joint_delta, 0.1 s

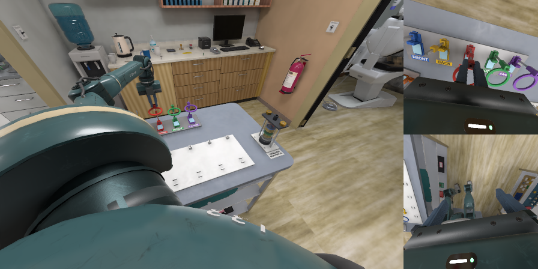R joints 133 56 -105 118 -59 98 -119, 351 -224 359, 0 0 -100, 0 -100 0, 110. L joints 35 80 -26 52 -102 92 33, 342 712 149, 0 0 -100, 91 -40 0, 14. Torso joints 434. Base. Head 46 44. Camera 86 59 546, 50 52 -69, 72 -69 0

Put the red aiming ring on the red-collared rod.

R500499500500500500500500 L497498499498501496499493 B500500500
